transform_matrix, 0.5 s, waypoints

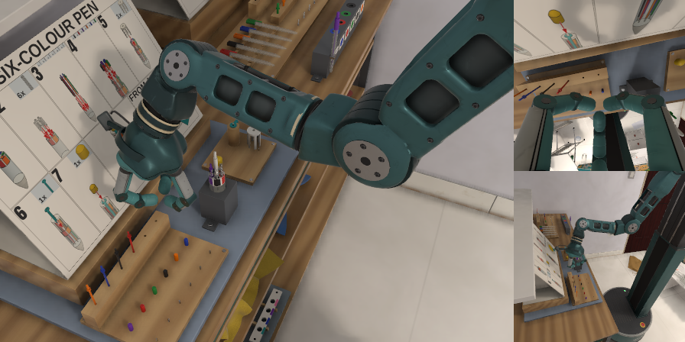R 522 14 130, 0 -1 -100, -61 -79 1, 14, tips 0 -15 137, 13 8 137, -13 8 137. Base. Camera 146 419 760, 32 -61 -73, -89 -46 0
matrix: 0.790 -0.614 -0.004 0.522 -0.614 -0.790 -0.009 0.014 0.002 0.010 -1.000 0.130; gripper: 0.014; thumb: 0.000 -0.015 0.137; index: 0.013 0.008 0.137; middle: -0.013 0.008 0.137
base: 0.000 0.000 0.000

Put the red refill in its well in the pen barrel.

matrix: 0.694 -0.720 0.002 0.543 -0.720 -0.694 0.004 0.080 -0.002 -0.004 -1.000 0.118
